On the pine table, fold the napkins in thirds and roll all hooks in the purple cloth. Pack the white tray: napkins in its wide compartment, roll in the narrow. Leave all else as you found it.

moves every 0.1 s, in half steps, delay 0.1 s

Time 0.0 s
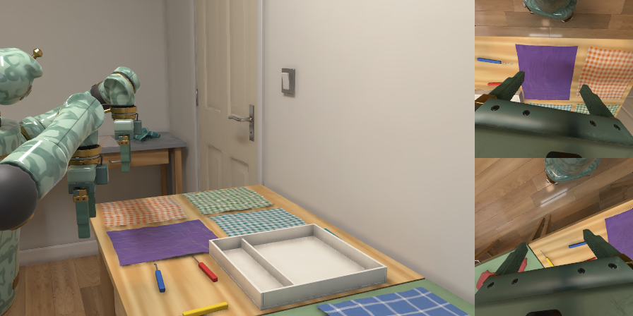C512 R425582488500600500482500598110e418547419 L425573579501600500482500598110e396532644

hold
B500503501
B500511504
R498498501 L498500501 B500522509
B500533513
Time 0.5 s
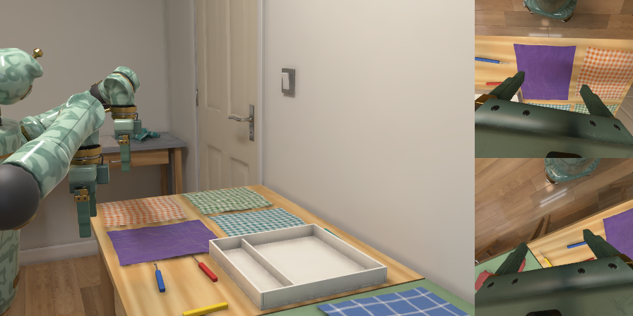C512 R425583493500600501481499598110e419547424 L424573584501600500481500598110e394532649

B499543517
B499551520
B499558523
B499562525
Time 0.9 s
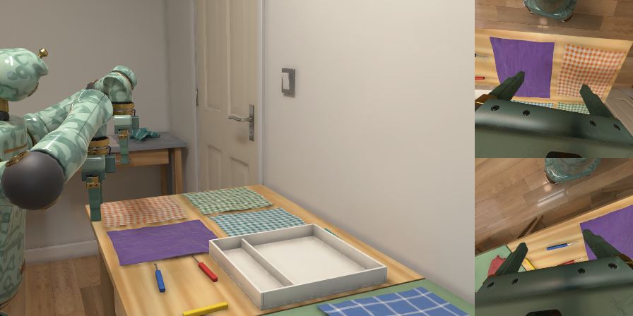C512 R422582520500600500475500597110e420547450 L416573610501600500475500597110e382532673

B498564525
L498498501 B498565525
B499563525
B499559524
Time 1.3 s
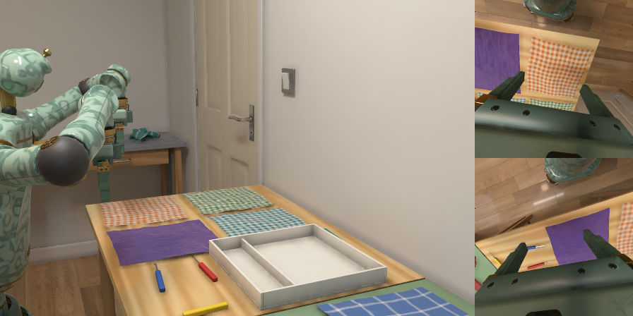C512 R417582554500600500468500595110e420547485 L403573644501600500468500595110e365532704

R500500500 B499553521
B499546518
B500537515
B500527511
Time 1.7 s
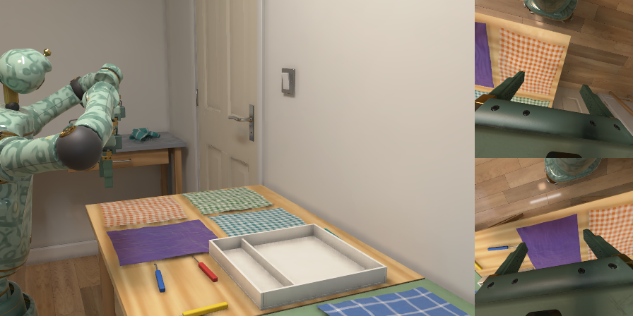C512 R411582579500600500463500593110e418547510 L393573668501600500463500593110e351532726

B500516506
hold
hold
hold
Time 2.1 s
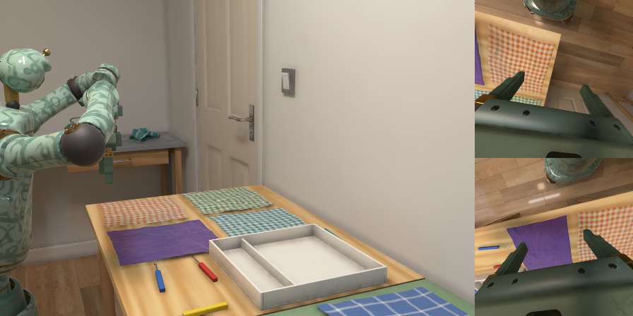C512 R410582584500600500462500592110e417547515 L391573673501600500462500592110e348532730

hold
hold
hold
hold
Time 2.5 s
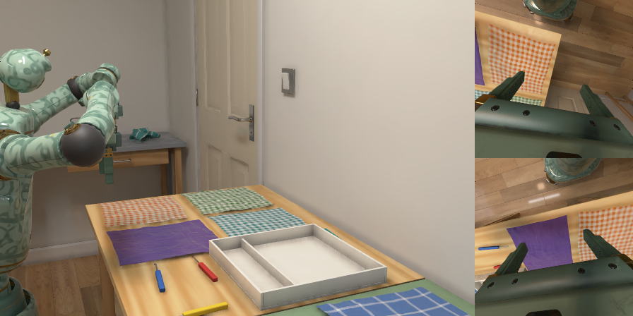C512 R410582584500600500462500592110e417547515 L391573673501600500462500592110e348532730

R498500501500516500496 L496502498500484500496
R497502502500530500492 L493506498500468500492
R498504504500536500500 L493508498500462500500
R498504504500538500497 L496508498500462500497
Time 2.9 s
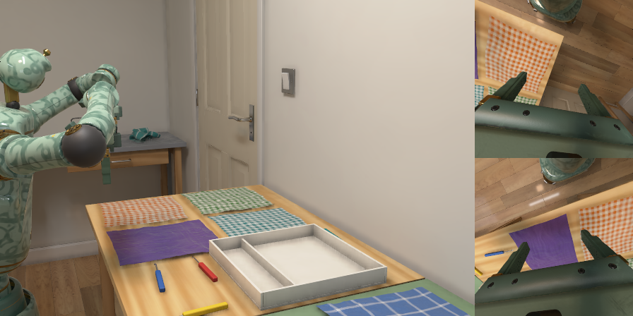C512 R410583584500600500478500598102e418547515 L390574672501600500445500584102e349533730

R498504504500538500500 L495508496500464500500
R496504505500536500496 L495508496500464500496
R496506505500536500500 L495508496500464500500
R496506505500536500497 L493510498500462500497
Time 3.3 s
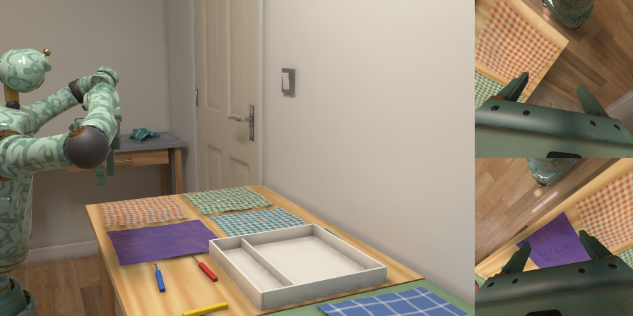C512 R409584585500600500506500600095e419549517 L389576672501600500425500566095e349535731

R498506507500536500500 L493510498500462500500
R496506508500536500496 L495510496500464500496
R495506506500536500500 L495510496500464500500
R495508506500536500497 L494512495500464500497
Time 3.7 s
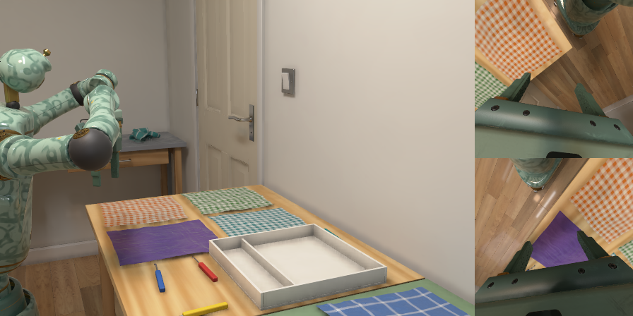C512 R409586587500600500532500595088e421550518 L388579671501600500410500543088e350537731

R496508508500536500500 L494512495500464500500
R496508508502536499497 L495510496500464500497
R496508508502536499500 L495510496500464500500
R495508509500536500497 L495512496500464500497
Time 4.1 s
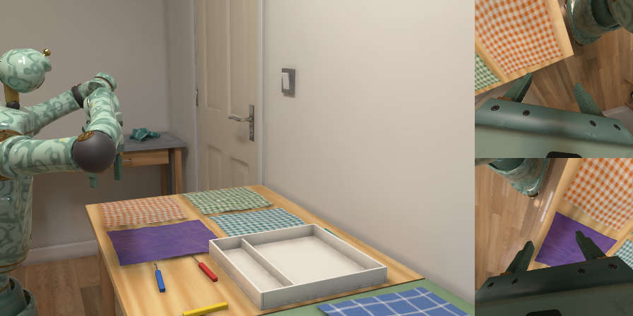C512 R408588589500600500556500583082e422552520 L387581671501600500401501517082e351540731

R496508511500536500500 L496514495500464500500
R496510511500536500497 L495514496500464500497
R495510509500534500500 L494512495500466500500
R495508509500534500497 L494512495500466500497
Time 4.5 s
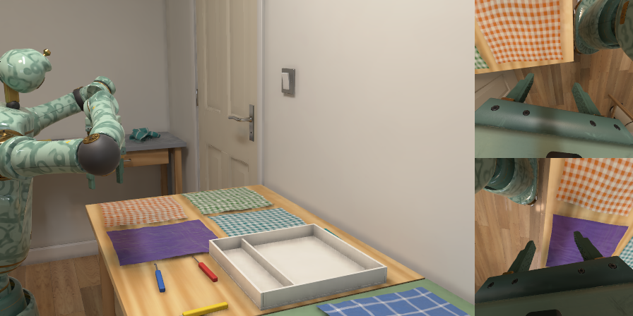C512 R407590591500600500576500565076e424554523 L386584670501600500400501491076e352543732

R494510512500536500500 L495514494500464500500
R494510512500536500500 L496514495500464500500
R493510511500534500500 L496514495500464500500
R496510511500534500495 L495514496500466500495
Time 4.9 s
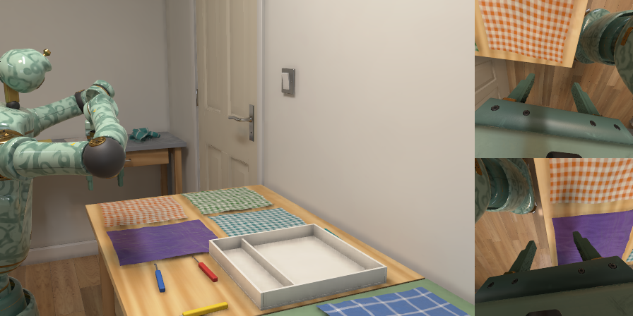C512 R406592593500600500590500543073e426556527 L386587669501600500406501465073e353546732

R496512511500536500500 L494514495500466500500e507522499
R494512512500536500500 L495516494500464500500
R493510513502534499500 L496516495500464500500
R494510512500534500496 L496514495500466500496
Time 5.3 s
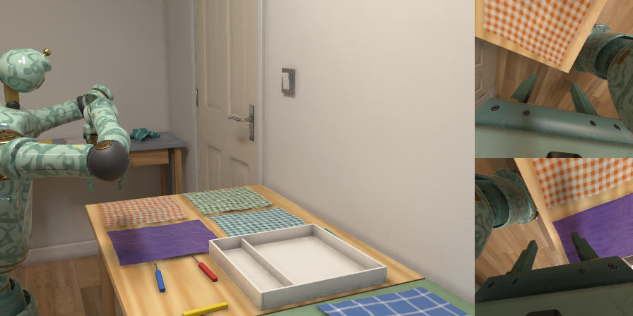C512 R406595596500600500598500518068e427559530 L385591668501600500419501442068e355550732

R494512512500534500500 L494514495500466500500
R494512512500534500500 L495516494500466500500
R493512513500534500500 L496516495500466500500
R493512513500534500496 L496516495500466500496
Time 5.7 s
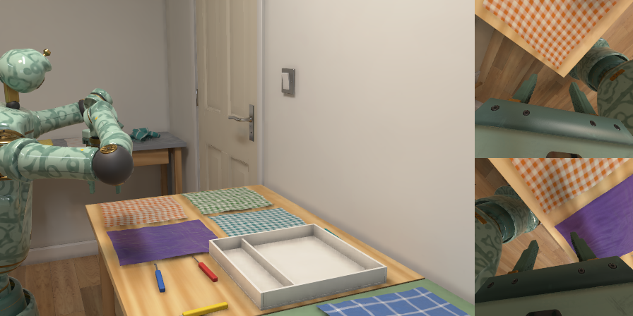C512 R405597599500600500600500492064e429562534 L384594667500600500436500423064e356554731

R494512512500534500500 L495516494502466499500
R494512512502534499500 L495516494500466500500
R493512513501534502500 L495516494500466500500
R494512515501534502497 L495516494500466500497
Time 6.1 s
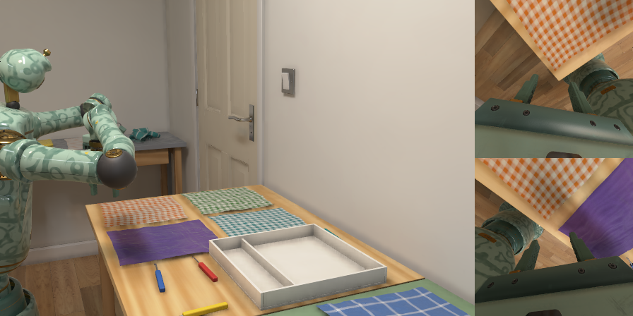C512 R403600601500600500595500467060e429566537 L383598666500600500458500409060e357558731

R494514515500534500500 L497516492500466500500
R492514516500534500500 L498518491500466500500
R491516517500534500500 L498520491500466500500
R492516519500534500497 L497520490500466500497
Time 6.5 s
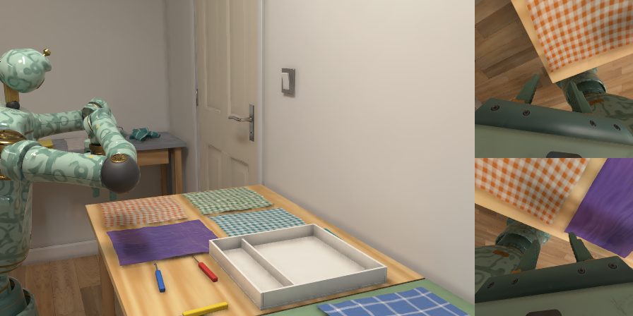C512 R402604605500600500583500444057e430570542 L383602664501600500482500402057e358562730

R492518519500534500500 L497520490500466500500
R489518519500534500500 L497522490500468500500e508532491
R489518519500532500500 L499522488500468500500
R490518520500532500497e501512524 L499522488500466500497
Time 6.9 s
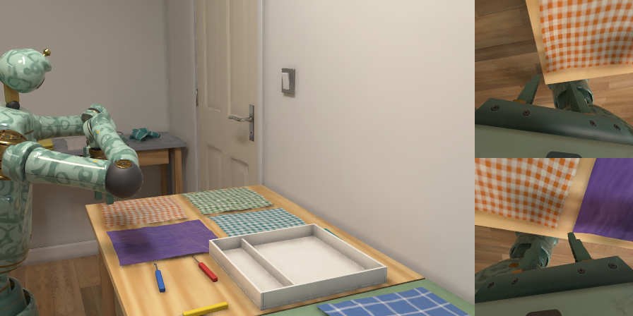C512 R400608609500600500567500426054e431575547 L383607662500600500507500400054e360568728

R492518522500532500500e502504522 L499522486500466500500
R490518523500532500500e502502522 L497522487500468500500
R489520521500532500500e500510523 L499522488500468500500
R490518520500532500500e499512521 L499522488500470500500
